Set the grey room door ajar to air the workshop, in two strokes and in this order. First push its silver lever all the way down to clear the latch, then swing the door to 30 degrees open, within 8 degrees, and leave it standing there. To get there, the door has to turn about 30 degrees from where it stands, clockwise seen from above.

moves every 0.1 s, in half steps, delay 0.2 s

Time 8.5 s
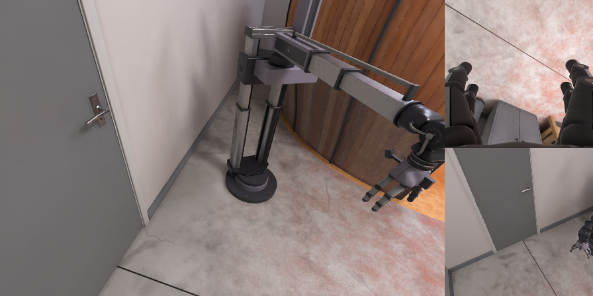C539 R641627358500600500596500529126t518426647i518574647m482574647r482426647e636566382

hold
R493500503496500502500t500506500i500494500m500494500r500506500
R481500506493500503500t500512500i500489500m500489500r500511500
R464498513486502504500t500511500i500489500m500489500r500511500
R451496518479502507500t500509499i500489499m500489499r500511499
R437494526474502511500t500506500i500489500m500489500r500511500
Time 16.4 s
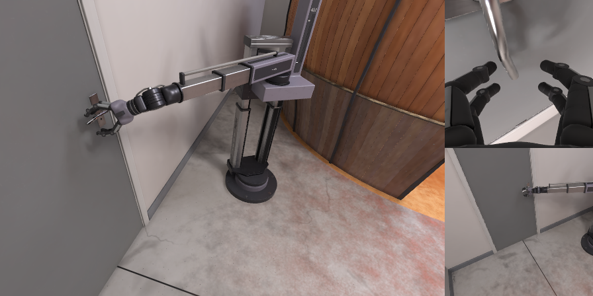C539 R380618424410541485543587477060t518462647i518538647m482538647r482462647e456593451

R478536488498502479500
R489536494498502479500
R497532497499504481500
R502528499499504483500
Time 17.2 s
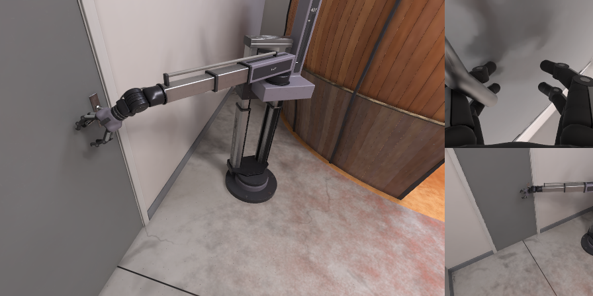C539 R377629422421560488561575476061t518461646i518538647m482538647r482462647e444592446

R500502500t500502500
hold
hold
R500504500499500498500t500503500
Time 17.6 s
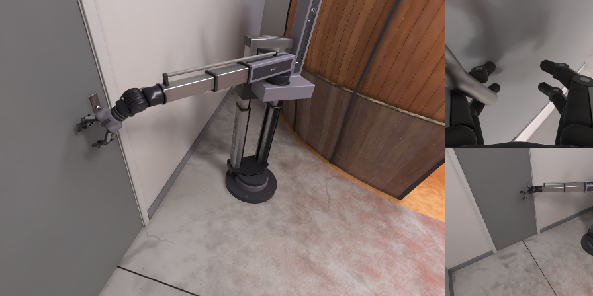C539 R377630422422561488562575476061t518461646i518538647m482538647r482462647e444592446

R503508501500498496500
R503512501501498493500
R503512501501498493500
R501510502501500493500t500503501
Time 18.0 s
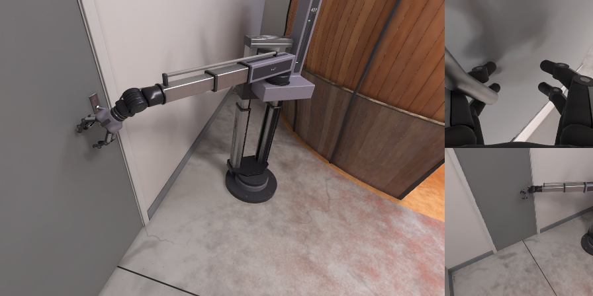C539 R378632422424564488565573478060t518461646i518538647m482538647r482462647e443592446

R502510504502500495500
R502512504501498493500
R503512503500498494500
R503510503500498494500
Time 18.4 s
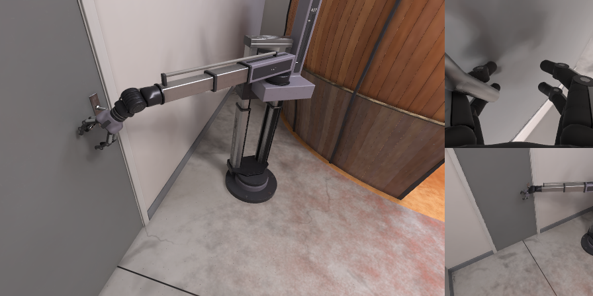C539 R378634422427568489568570481059t518462647i518538647m482538647r482462647e442592446

R503510503500500494500t500502500
R502512504500500494500
R502512506501500493500
R502512506500498494500
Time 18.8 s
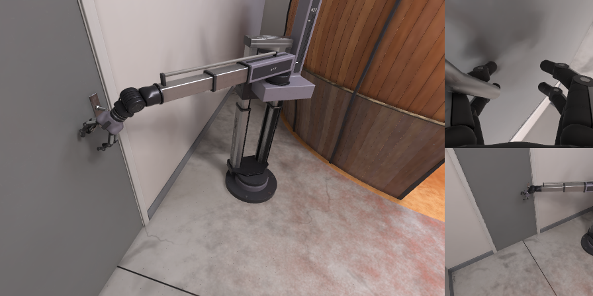C539 R379636423430570489571568482060t518462647i518538647m482538647r482462647e441592446

R502510506500498494500
R502510506500500494500
R503512507499500492500t500502499
R503512507499500492500
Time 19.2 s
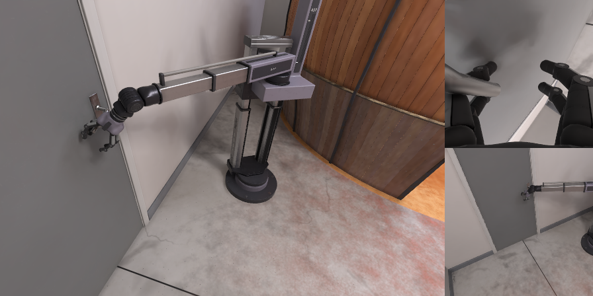C539 R380638424434574490575565484060t518462647i518538647m482538647r482462647e440592446

R503510507499498492500
R503510507499500492500t500502500
R502510510499500492500
R502510510500500494500
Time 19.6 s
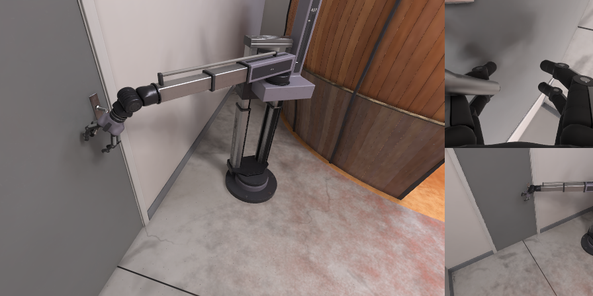C539 R381640424437577491578561485060t518462646i518538647m482538647r482462647e439592447

R502510510497500493500
R502510510497500493500t500503501
R501508508498500494500
R501506508
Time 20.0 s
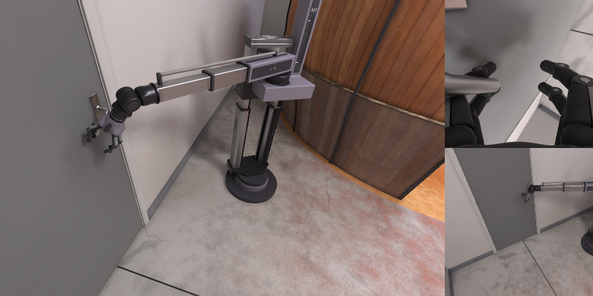C539 R382642426441581492581557487060t518461646i518538647m482538647r482462647e437592447

R501506508496500495500
R501506508
R501504508496502495500
R499506509496502495500t500504500
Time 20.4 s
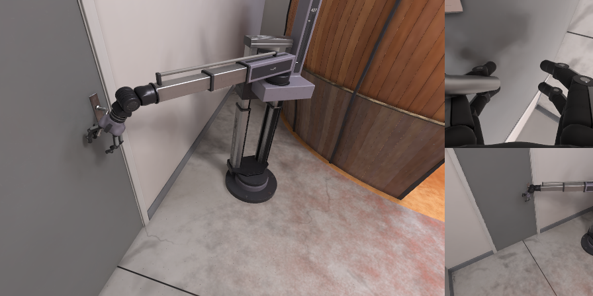C539 R383643426443582492582556488061t518461647i518538647m482538647r482462647e437592447

R498502501500500500500
R497500499t500506500
Rt500506500
hold
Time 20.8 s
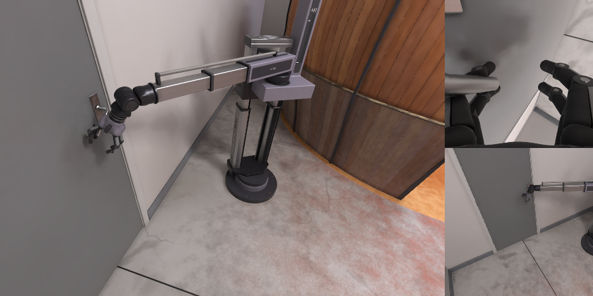C539 R382643426444582494582556490060t518462647i518538647m482538647r482462647e436593446

hold
hold
R509500505493504499500
R516502506492506497500
R526500500493506499500
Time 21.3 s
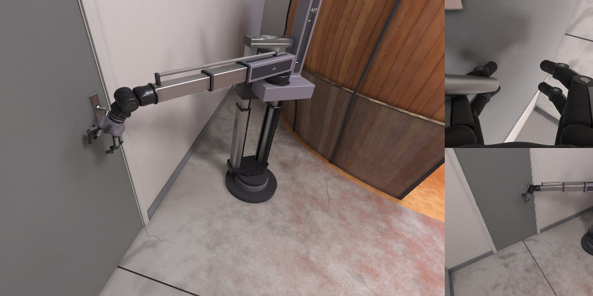C539 R383643426444583493583555488059t518462647i518538647m482538647r482462647e437593446

R533498497494508500500t500504500
R541498489493510503500
R548496484493514503500
R555492477492514506500
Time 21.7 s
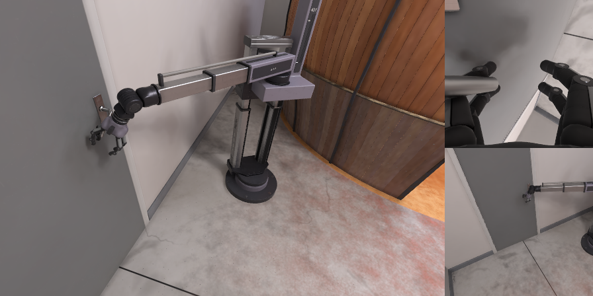C539 R390643423444583496582555485060t518461647i518538647m482538647r482462647e441592443

R562492472492516506500
R572492466493516505500t500504500
R579494461495518504500
R583496455494518502500t500503500
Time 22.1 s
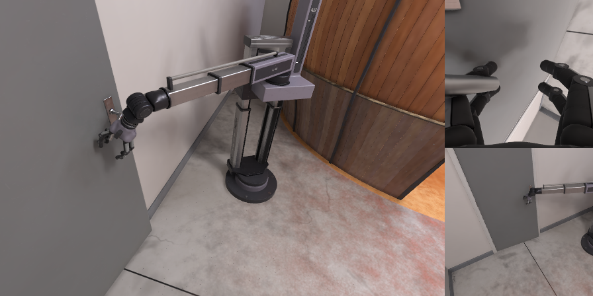C539 R402643416442581500579556476059t518463647i518538647m482538647r482462647e453593436

R584496452496520502500
R581498451496520502500t500502500
R579498450496520502500
R577496446494518502500
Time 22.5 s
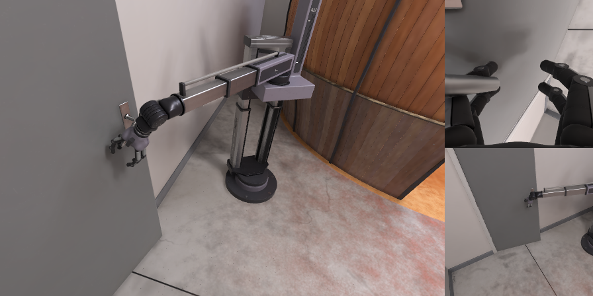C539 R418643406442581507575557467058t518463647i518538647m482538647r482462647e467592423

R576498444494518502500t500501500
R576496442496518502500
R571498442497518503500
R562496446495518504500
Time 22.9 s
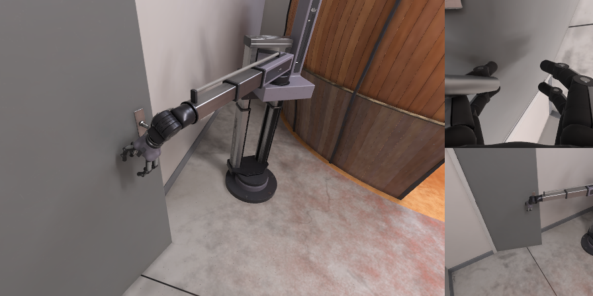C539 R432642394444581514571556458059t518463647i518538647m482538647r482462647e479592408

R556498453494516502500
R548498458496514502500t500501500
R543498463497512503500
R536498468495510504500
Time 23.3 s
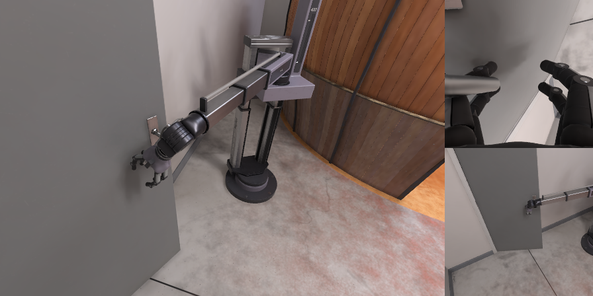C539 R441642384445581519567556452059t518463647i518538647m482538647r482462647e487592395

R530498472495508504500
R525498481495508504500
R521498487
R513498495497504503500
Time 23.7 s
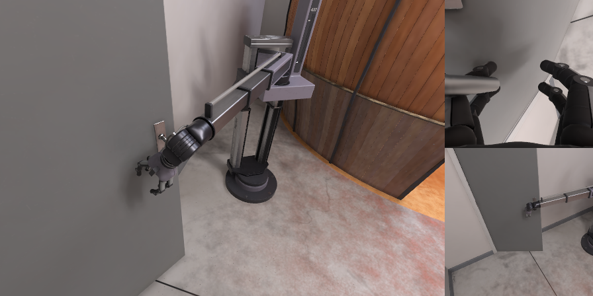C539 R447642378446581521565556448060t518462647i518538647m482538647r482462647e491592387

hold
hold
hold
R498488501498502512500t500501500
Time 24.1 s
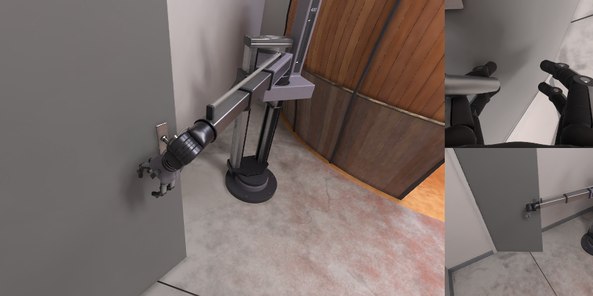C539 R447642377446581522564557448060t518462647i518538647m482538647r482462647e492592386

R490478498500504520500
R486468497500504526500
R486462497502504530500
R486458497502506532500
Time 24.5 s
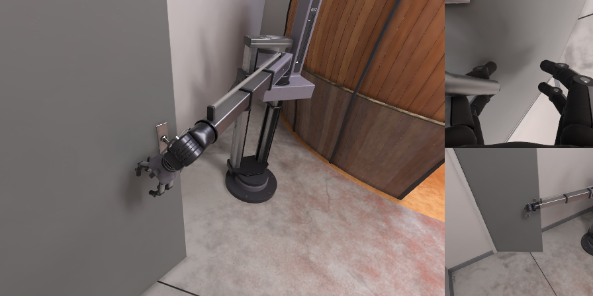C539 R445639376440576524558563449060t518462647i518538647m482538647r482462647e493592384

R488458496502506530500
R491464499500504526500
R494470500500504520500
R496476502498504516500
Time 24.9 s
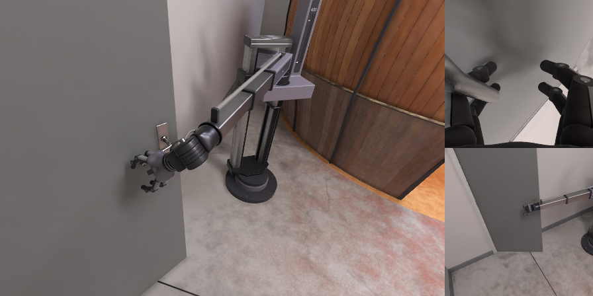C539 R441631376428564528545573449060t518462647i518538647m482538647r482462647e497592381

R496480502499502513500
R498480501501500513500
R499480503503500512500
R501476502505498513500
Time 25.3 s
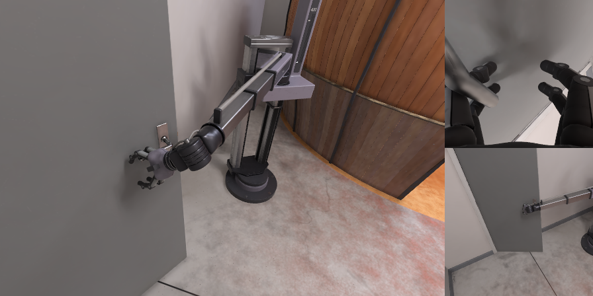C539 R441627376423557529538577449059t518462647i518538647m482538647r482462647e498592381

R503472501508498514500t500499500
R511468500511498515500
R519466499511498517500
R536468494511498515500
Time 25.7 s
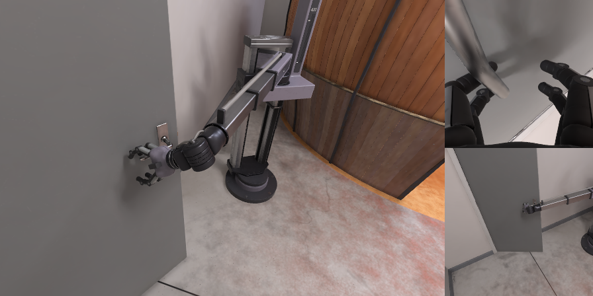C539 R442621376417547532530584454060t518462647i518538647m482538647r482462647e502592380

R552474489509498511500
R568482482508498508500
R582488479505498507500
R591494475
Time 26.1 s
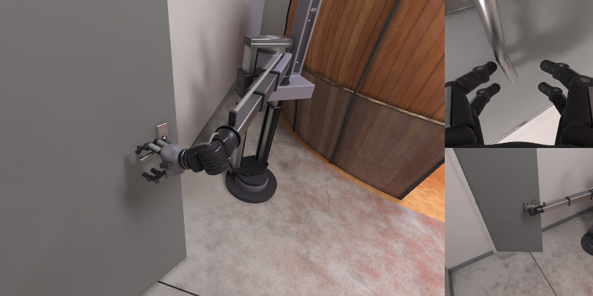C539 R453616374414539533524588460060t518462647i518538647m482538647r482462647e513592378

R593498474
R583502476
R566504481499502498500
R552504485
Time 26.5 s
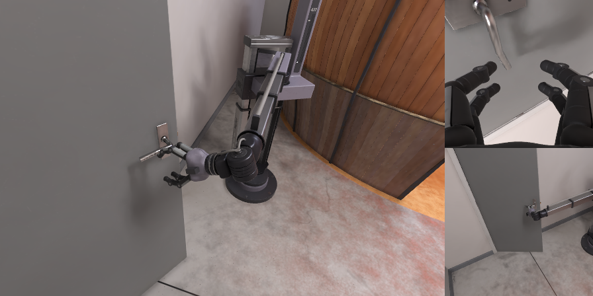C539 R469616369413537533523589460060t518462647i518538647m482538647r482462647e530593373

R540502488499500498500
R526502494
hold
hold
